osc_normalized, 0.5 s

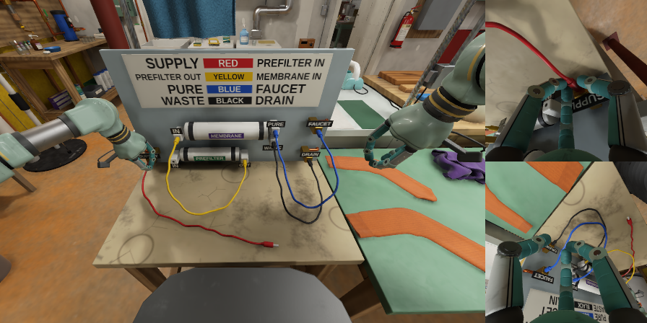R 443 -317 240, 27 15 -95, -22 97 9, 19, tips 0 -35 147, 7 4 147, -7 4 147. L 600 334 80, 26 -13 -96, 16 98 -9, 12, tips 0 28 145, 8 -2 148, -5 -1 146. Base. Head 0 41. Camera 109 -1 527, 75 0 -66, 0 -100 0

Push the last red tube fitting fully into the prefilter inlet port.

[0.000, 0.002, 0.000, 0.000, 0.000, 0.000, 0.74, 0.000, 0.000, 0.000, 0.000, 0.000, 0.000, 0.000, 0.000, 0.000, 0.000, 0.000, 0.000, 0.000, 0.000, 0.000, 0.73, 0.000, -0.029, 0.015, 0.000, 0.000, 0.000, 0.000, 0.000, 0.000, 0.000, 0.000, 0.000, 0.000, 0.000]
